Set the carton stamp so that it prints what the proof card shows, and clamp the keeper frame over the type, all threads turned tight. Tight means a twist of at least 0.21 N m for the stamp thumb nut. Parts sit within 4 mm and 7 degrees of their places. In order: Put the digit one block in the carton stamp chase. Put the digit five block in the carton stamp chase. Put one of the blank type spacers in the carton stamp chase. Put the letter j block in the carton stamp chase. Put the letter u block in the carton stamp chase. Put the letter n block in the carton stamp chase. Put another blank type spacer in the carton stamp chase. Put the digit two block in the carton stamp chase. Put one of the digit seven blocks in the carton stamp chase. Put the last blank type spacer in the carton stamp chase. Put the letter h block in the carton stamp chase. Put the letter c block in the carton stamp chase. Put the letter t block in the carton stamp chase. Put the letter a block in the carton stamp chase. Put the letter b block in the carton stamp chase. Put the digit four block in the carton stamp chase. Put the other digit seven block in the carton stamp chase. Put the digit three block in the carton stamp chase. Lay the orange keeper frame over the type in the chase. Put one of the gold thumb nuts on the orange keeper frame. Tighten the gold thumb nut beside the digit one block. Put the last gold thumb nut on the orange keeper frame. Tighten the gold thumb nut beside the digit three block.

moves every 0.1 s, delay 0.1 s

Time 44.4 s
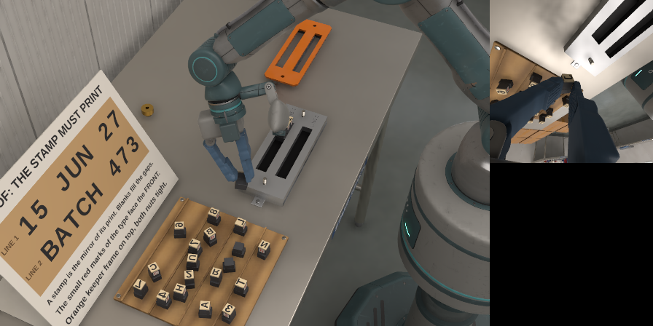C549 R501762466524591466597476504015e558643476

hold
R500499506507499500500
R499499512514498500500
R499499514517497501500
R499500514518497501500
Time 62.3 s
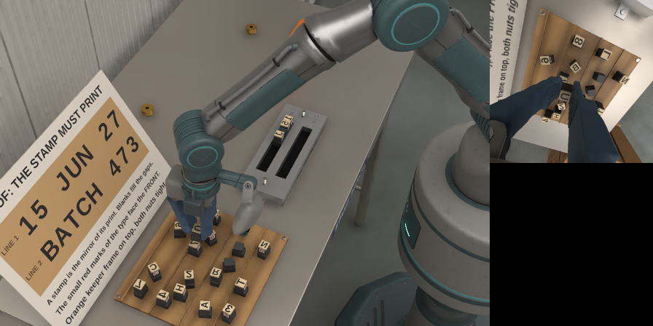C549 R483763439499600500588501452017e560641454

R519499540500553500500
R518499536500553500500
R517499534500553500500
R516498532500553500500
R516498531500553500500
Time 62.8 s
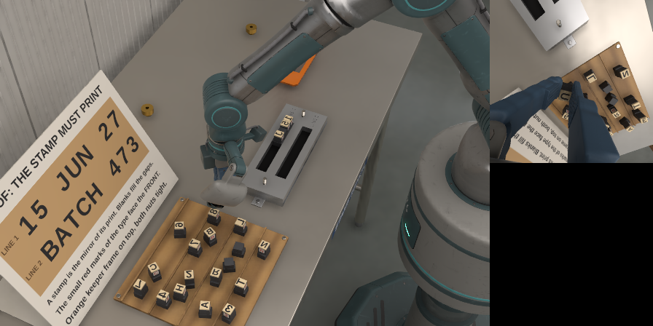C549 R492763458499600500516500401017e565637462

R516499531500553500500
R515499532501554501500
R515499532501554501500
R517499533500553500500
R518499535500553501500
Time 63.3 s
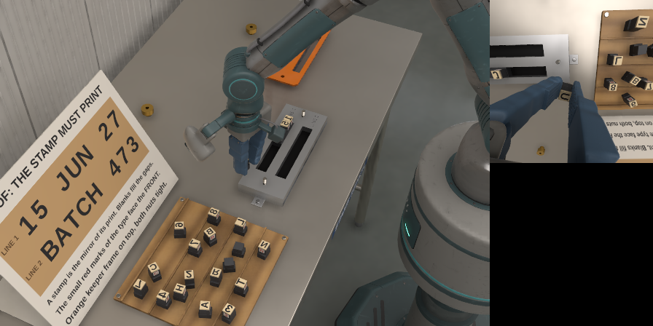C549 R501763476499600500418499442017e571633471

R519498538500553501500
R520499540500549500500
R520500541500544500500
R517507534501533500500
R512514523501522500500
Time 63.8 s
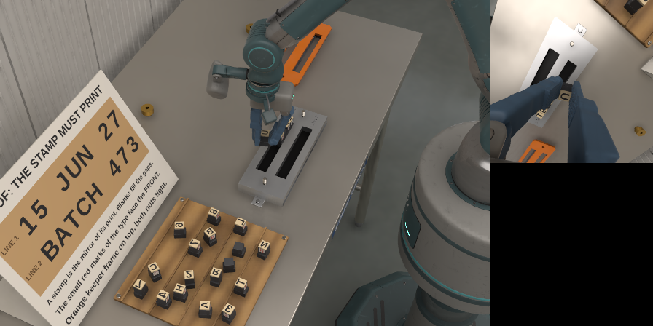C549 R510763495498600500403498523017e576631479

R506517511501511500500
R502514503
R501507500
hold
R501499499
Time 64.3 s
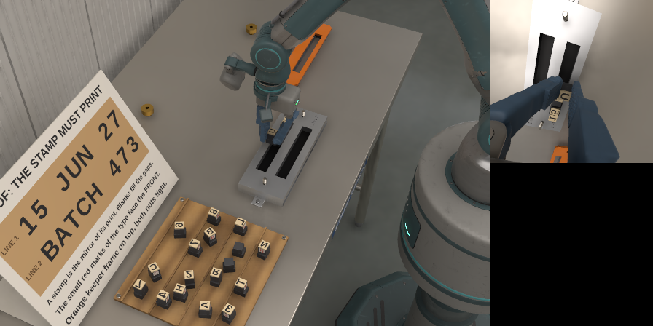C549 R513771502499600501409498542017e573633482

R501499499
hold
R505501499501500501500
R508502499501500502500
R506503499
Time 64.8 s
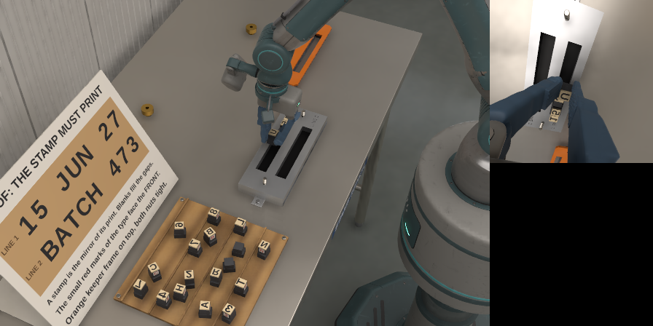C549 R514771502498600502409497542017e573633482

R502503499
R501504499
R501503500
R502505500
R501506500
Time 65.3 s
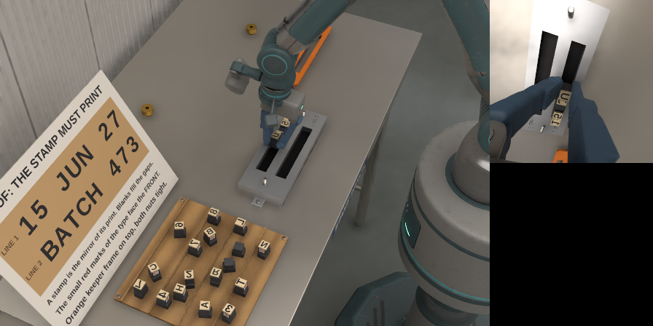C549 R515774502497600502409496542017e572634483

R501506500
R501505500
R502503500
R501500500
hold
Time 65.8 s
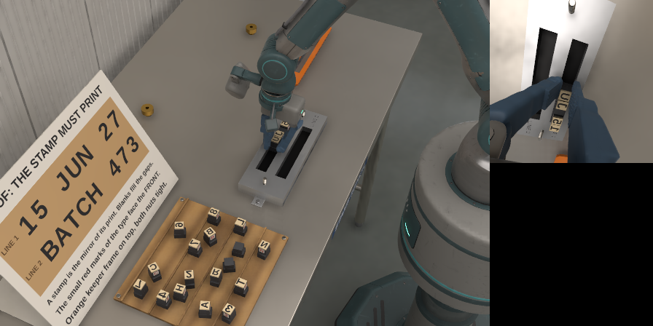C549 R515777502497600502409496542017e570635484

hold
R501499500501500500510
R500499500501500500507
hold
hold
R501498499
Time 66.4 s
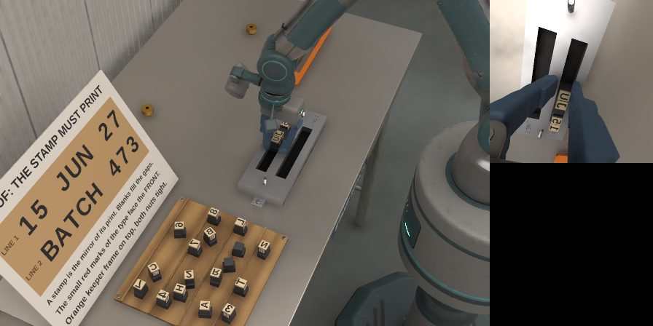C549 R515777502497600503409496542024e570635483

R500496499
R500490499
R501481500
R501473493500497500500
R499467482500494500500
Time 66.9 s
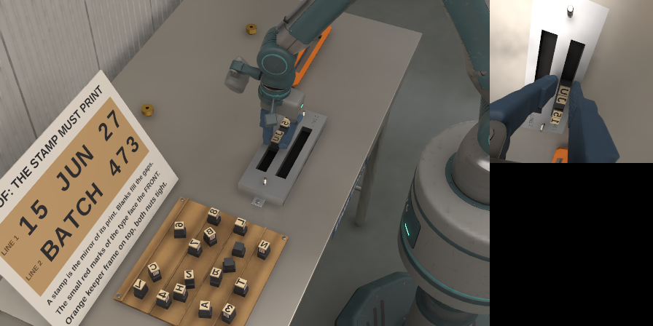C549 R515770501497600503409496541024e575631481

R497473466500487500500
R496486452500478500500
R495497443500469499500
R494500441500463499500
R494500441500459499500
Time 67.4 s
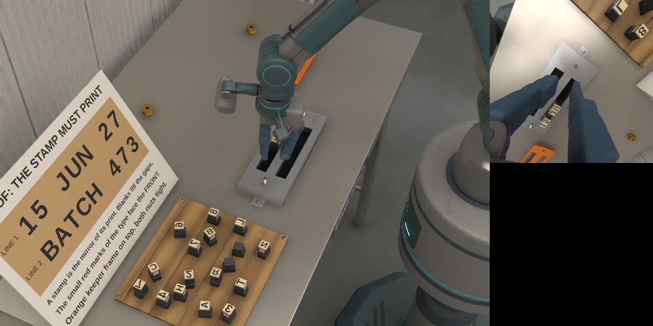C549 R512763479496600502400496503024e579628472

R495499441500456498500
R495499442500456498500
R495500442499459498500
R495501445499464498500
R495501450499471499500
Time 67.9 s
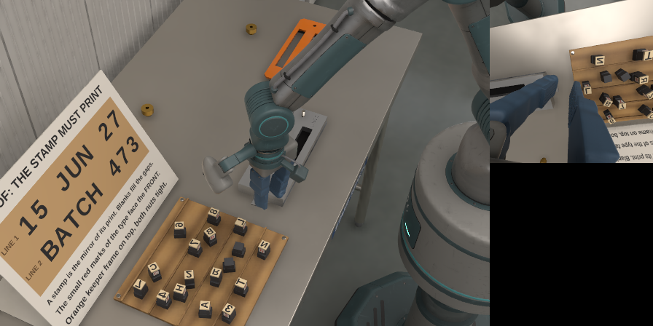C549 R509763448499600502427500432024e576630459

R497506460498479499500
R498514473498486499500
R499518485499491500500
R500517494499496500500
R501511499
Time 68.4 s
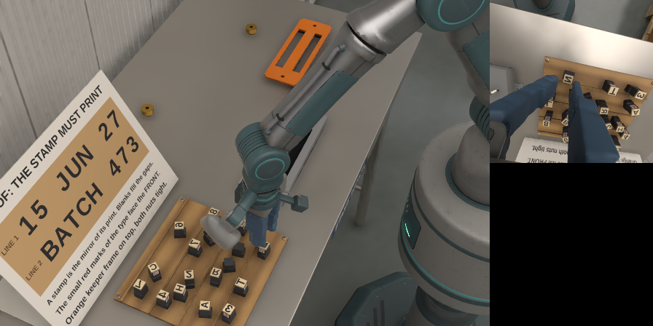C549 R507769432500600501451501413024e570635450

hold
hold
hold
R501499500
R501500500
R501504501
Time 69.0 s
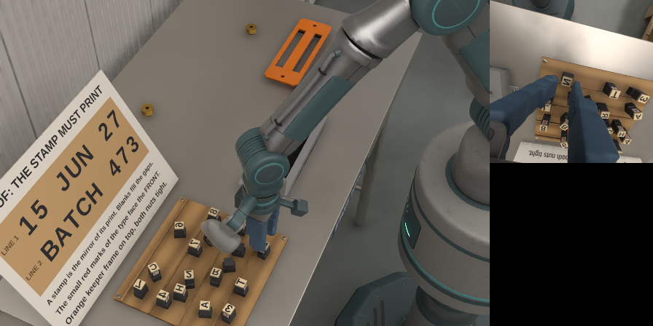C549 R507771431500600500451500413024e568636449

R500509501500499500500
R500511501
R501510501
R502507501
R502504501
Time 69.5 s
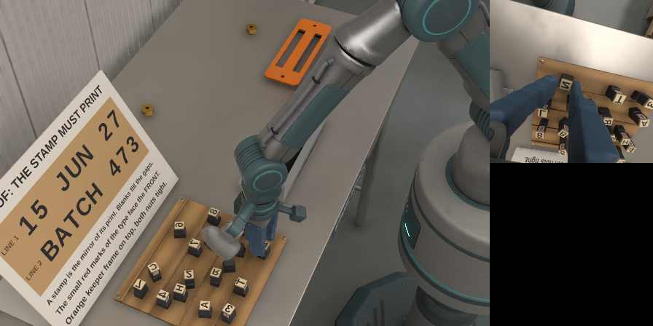C549 R506776432500600501452501413024e565638448

R501502502
R501500502500500500488
R501499501
hold
hold
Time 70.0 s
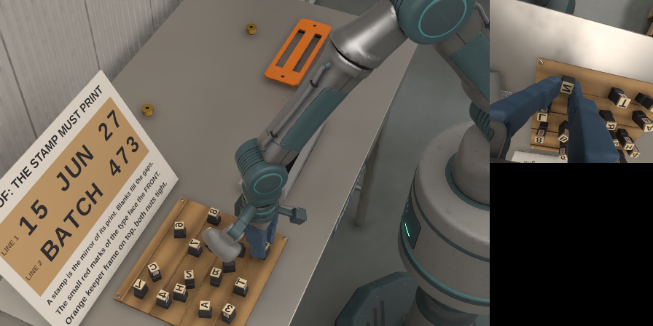C549 R507778432500600501452501413017e564639448

R501497501
R501486501
R502474503499499500500
R504465514499494500500
R506465528500487500500
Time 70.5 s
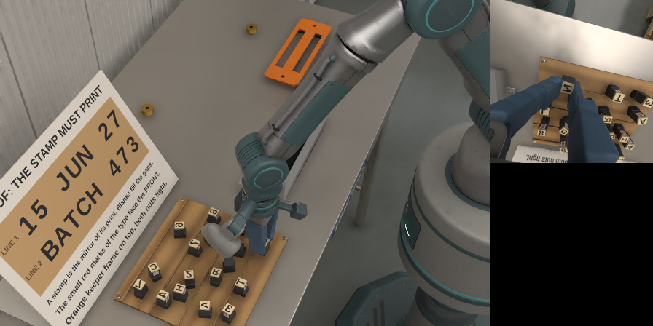C549 R507772432500600500452500412017e568636449

R509477545500474500500
R511492556500462499500
R511499559500453499500
R511500558501449500500
R512499557501448500500
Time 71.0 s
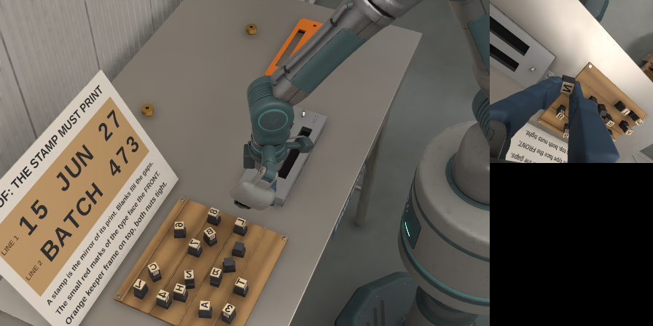C549 R512763459500600498516498401017e578629465

R512499556501448500500
R511499555501453500500
R510500553501461500500
R509506543501472499500
R506514531501482499500
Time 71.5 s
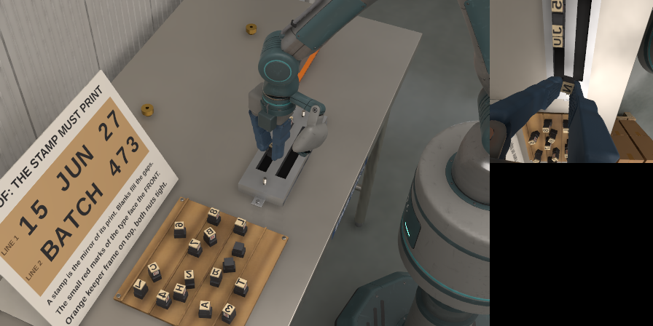C549 R518763488501600498585499447017e579628476

R503517517501490500500
R502516506
R501509501
R501503499
hold
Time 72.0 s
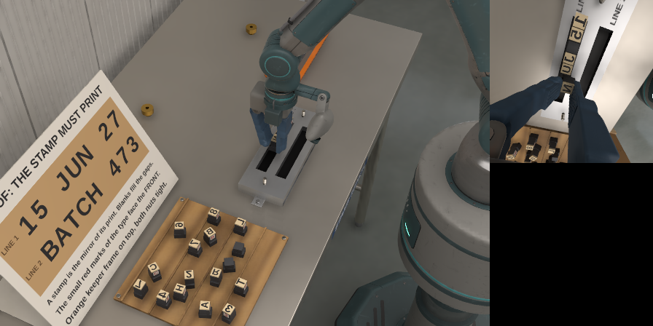C549 R519771494501600499591498458017e575631479

hold
R498500503
R496502506
R497503504
R499503501
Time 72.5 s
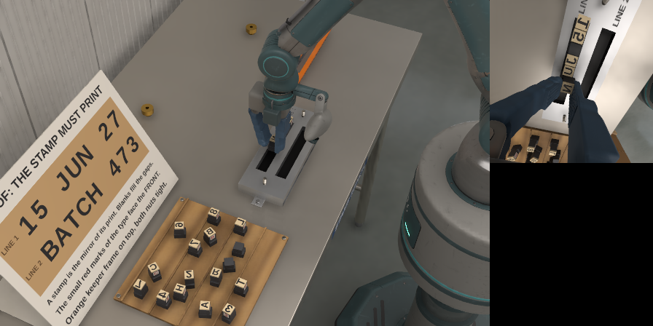C549 R518771496501600499591498458017e574632480

R501503500
R501504500
R501505500
R501506500
R501506500
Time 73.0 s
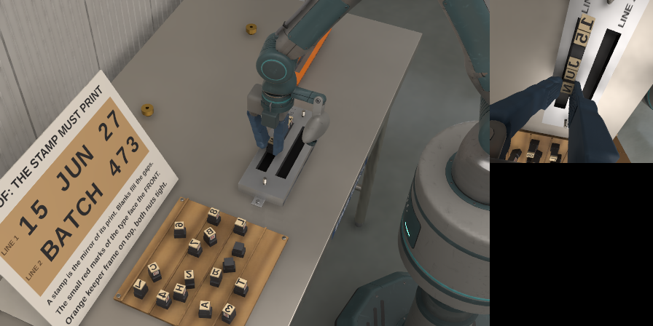C549 R517774496501600499591498458017e571634481

R501505500
R501503500
hold
hold
hold
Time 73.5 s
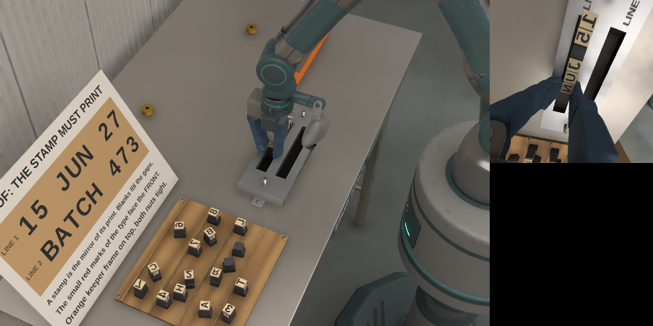C549 R517777496501600499591498458017e570635482

R501498500500500500510
R501498500500500500507
hold
R501499499
hold
R502497499
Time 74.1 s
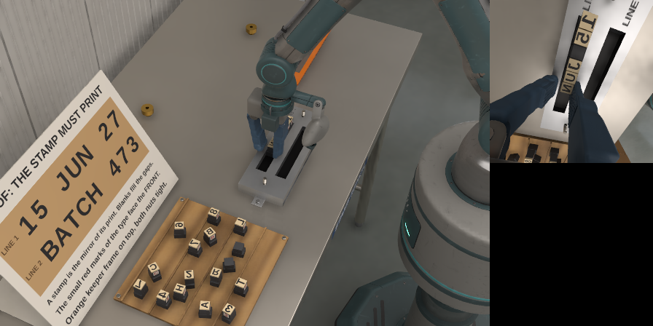C549 R517777496501600499591498458024e570634482

R502490499
R502479499
R498474489499499500500
R493475470499499498500
R488483454499498497500
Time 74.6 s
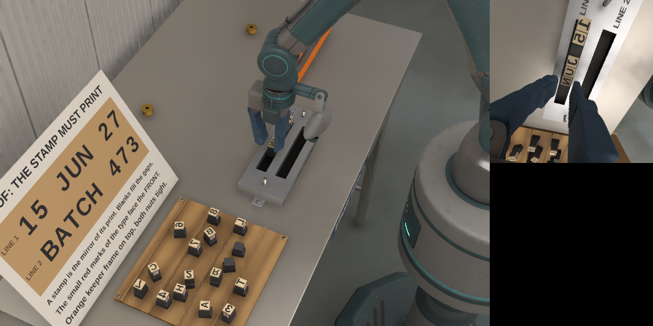C549 R517768493501600498591498458024e576630477

R485492445499497496500
R485498441499496495500
R485500440498495495500
R485499440497495495500
R485499440497496494500
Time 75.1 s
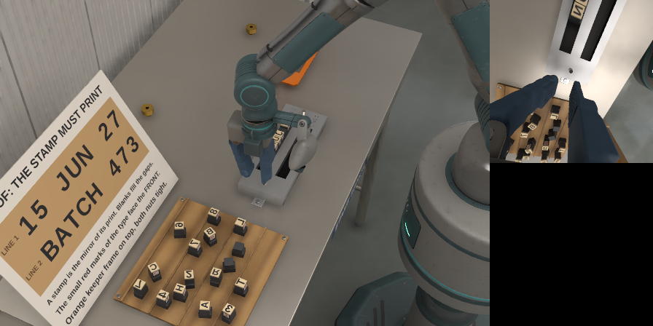C549 R508765463510599497593490465024e568634464

R486499443497496495500
R487500447497497496500
R489502455498498497500
R491507465498498498500
R495512478
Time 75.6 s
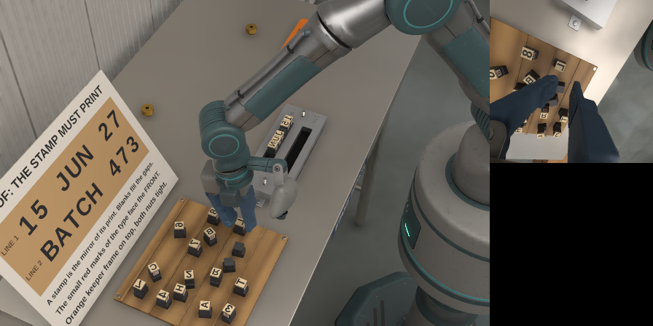C549 R501765437518598496594481470024e561641453

R498514490
R500511498
hold
hold
hold
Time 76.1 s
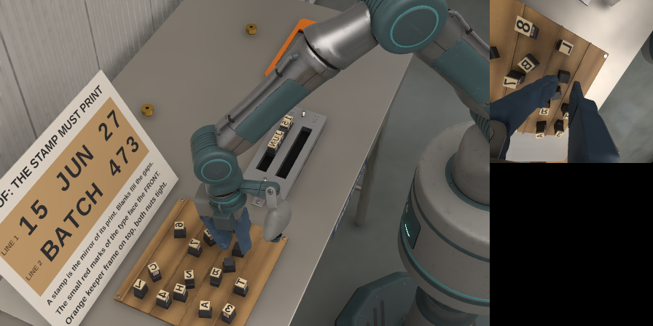C549 R499771431519598495594480471024e557645450

hold
hold
R500499502
hold
hold
hold
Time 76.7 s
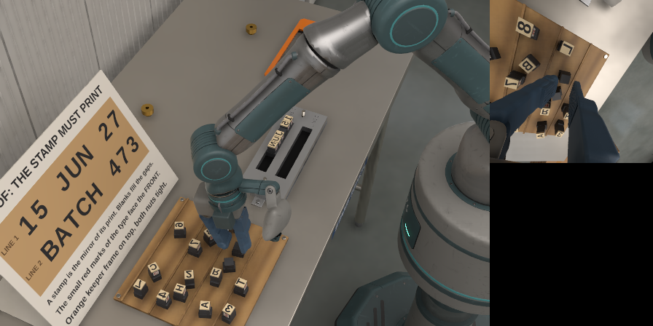C549 R499771431519598494594480471024e557645450

R501504501
R501510500
R501512500
R502510501
R501507501
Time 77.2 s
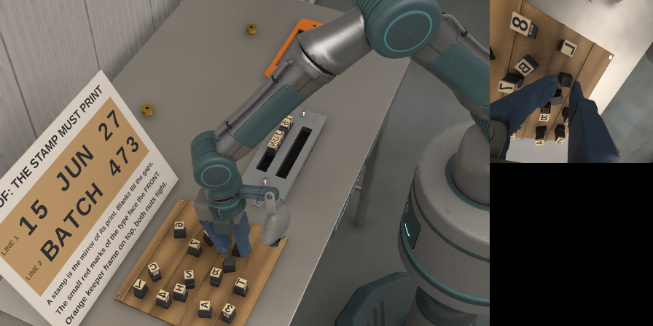C549 R499776431519598495594480471024e555647450

R500505501
R500502501
R500500501500499500488
hold
R501499501
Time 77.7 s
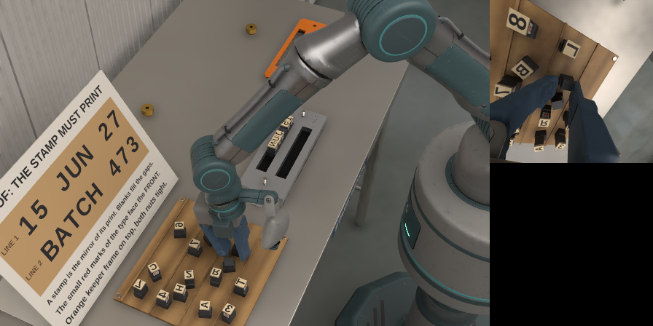C549 R499778431519598495594480472024e554648449

hold
R501497501
R501487501
R502475503
R505465512500501500500
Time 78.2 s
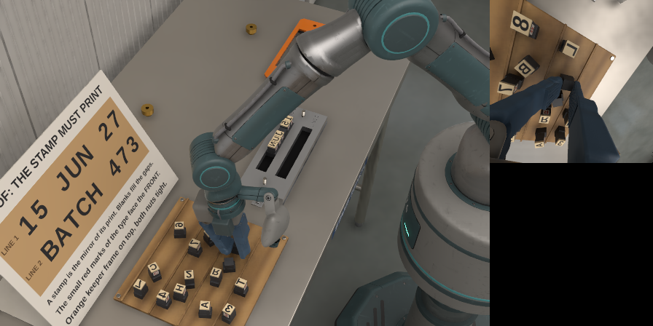C549 R499775431519598495594480472017e554647450

R509464524
R513476541499502499500
R516491553500504499500
R518499559500505499500
R518499559500505499500
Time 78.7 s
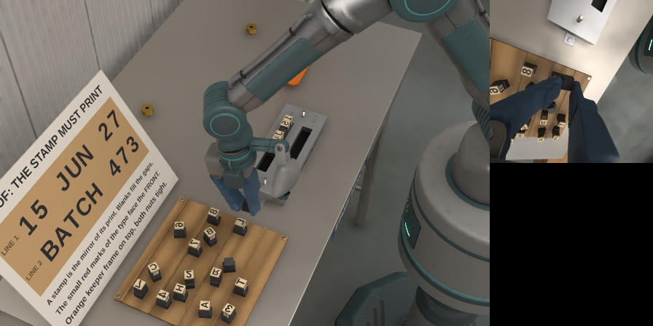C549 R505763450519598493592479468017e564638459

R518499559500505499500
R518499559501505499500
R517499555501504499500
R516501548501503499500
R512508537
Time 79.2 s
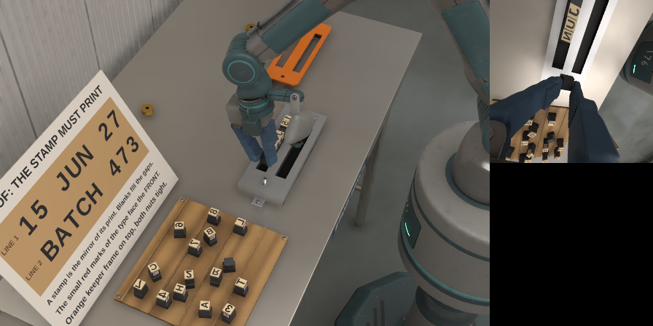C549 R514763481520597490589478460017e569634474

R508515525501501499500
R504517512
R502514503501500500500
R501508500
hold
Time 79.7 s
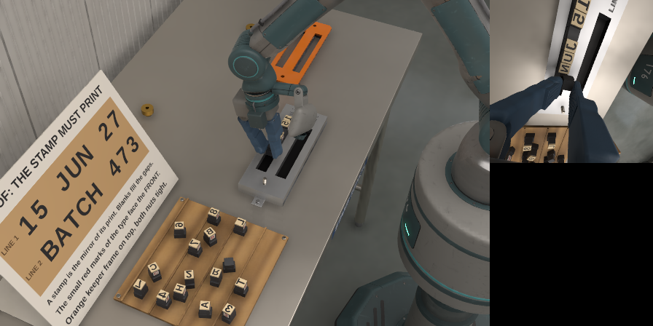C549 R517770490521597490588477459017e566637481

hold
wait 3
R501499498
hold
hold
hold
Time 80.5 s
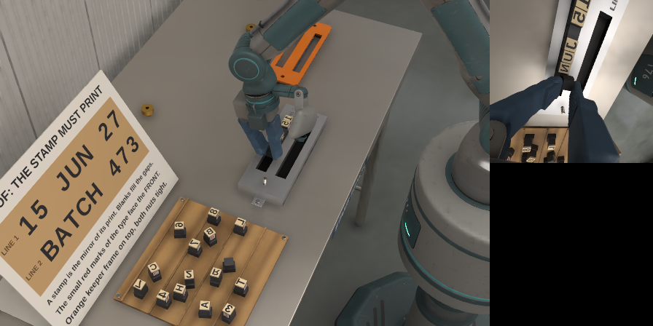C549 R517771490521597490588477459017e566637480

R497501502500499501500
R495503504
R497503503500499500500
R500503501
R501503500
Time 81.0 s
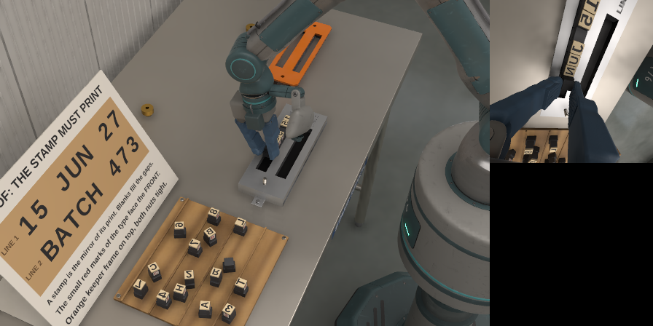C549 R515773491521597490589477460017e564639481

R501503500
R501505500
R501506500
R501506500
R501505501
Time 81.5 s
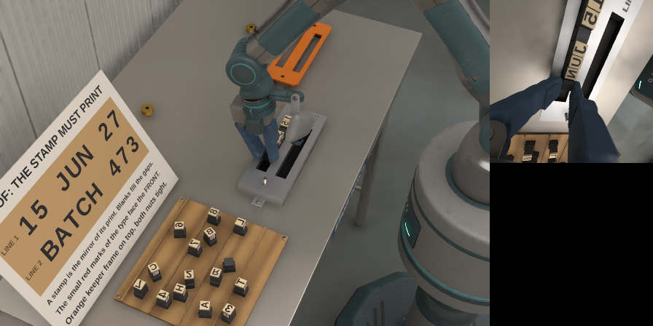C549 R515775491521597491589477460017e563640482

R501503501
hold
hold
R501499499500500500510
R501499499500500500507
hold
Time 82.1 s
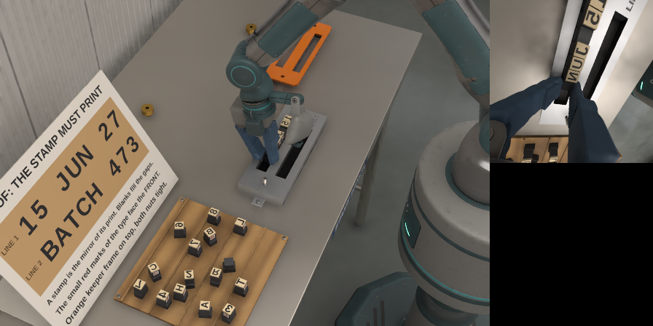C549 R515777491520597491589477460017e562641482

hold
hold
hold
R501499500
R501497499
R501490499
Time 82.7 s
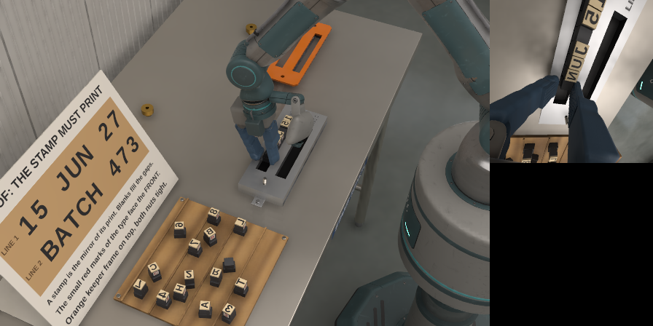C549 R516777491521597491589477460023e562641482

R501478499
R496473488501503500500
R487475470502507500500
R478483454503512501500
R473492445504518501500
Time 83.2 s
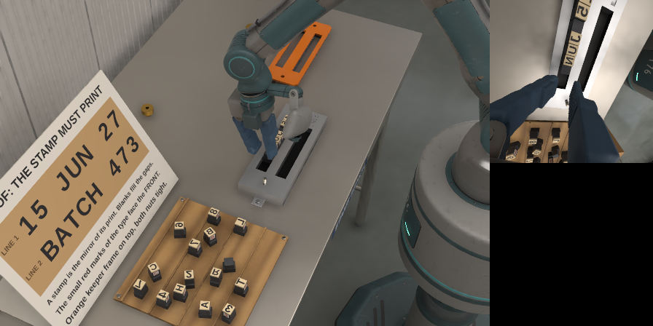C549 R511766483519598491586479453024e566636475

R472497442504522501500
R472499442504525503500
R472500442505528504500
R472500442505529504500
R471499442504528505500
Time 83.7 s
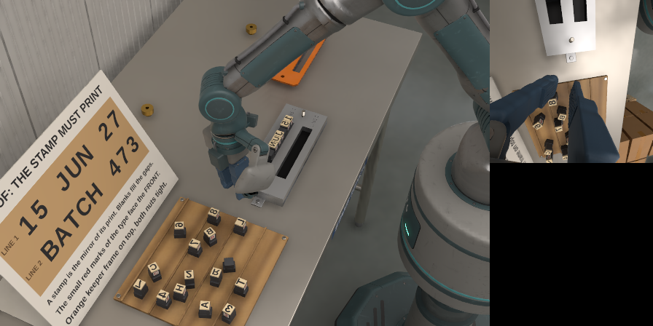C549 R496765452512599494557488418024e560641459

R471499443504527506500
R472499445504524506500
R474500448503520505500
R478502456501515504500
R482506466501510503500
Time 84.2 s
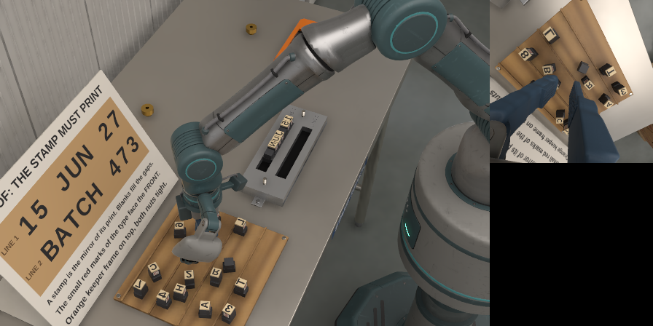C549 R480765422503600500517499401024e555649444

R488511478500506503500
R495514489
R499511497
hold
hold
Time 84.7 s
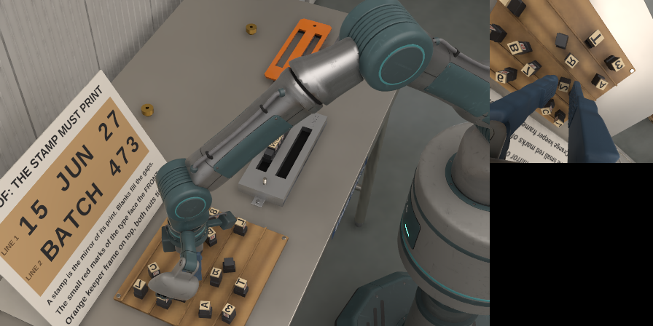C549 R476771414500600500509500400024e551654440

hold
R501498501500500500500
R501500501
R501505501
R501509502500499500500
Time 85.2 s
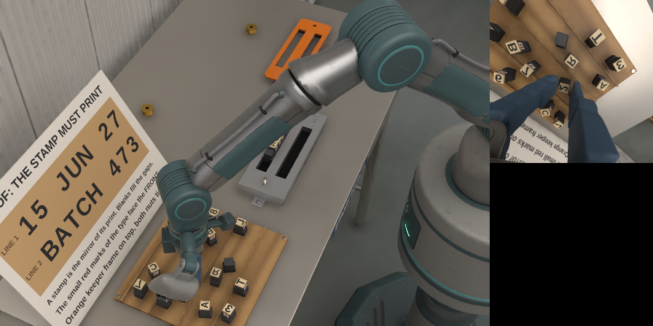C549 R476772414500600500509500400024e551654440

R501511502
R501510501
R501508501
R501504501
R501501502
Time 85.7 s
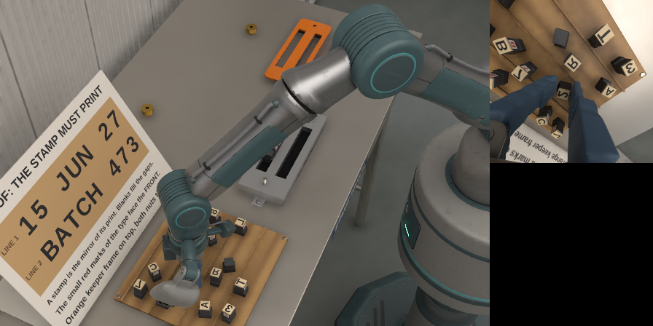C549 R475778414500600500510500401024e549657439

R501500502500500500488
hold
hold
hold
R501497501
R501487501
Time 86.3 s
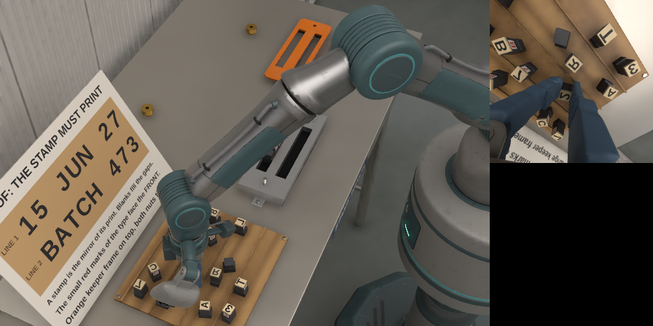C549 R475778414500600500510500401017e549657439

R502475502
R505465510500504500500
R510463521500509500500
R516475536500520500500
R521491549500531500500
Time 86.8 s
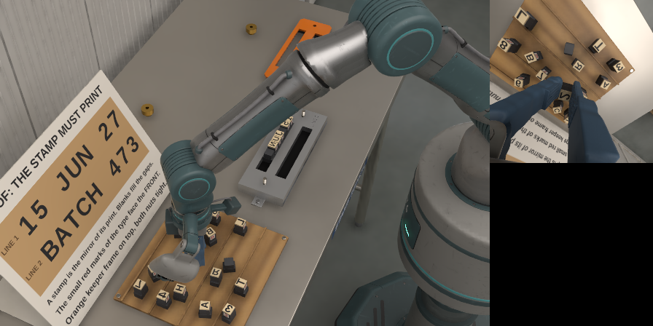C549 R478764420499600500500500400017e554649443

R522499555500540500500
R523499555501546500500
R523498553501549500500
R522498551501550500500
R521499551501551501500
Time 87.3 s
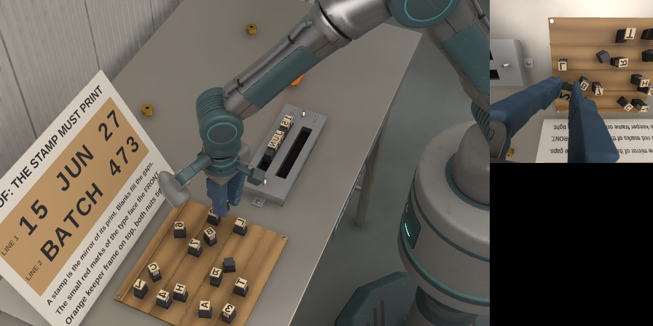C549 R490763449499600500427499432017e563639457

R521499551501551501500
R522499552500549501500
R523499553500546500500
R522499550500538500500
R519500544501529500500
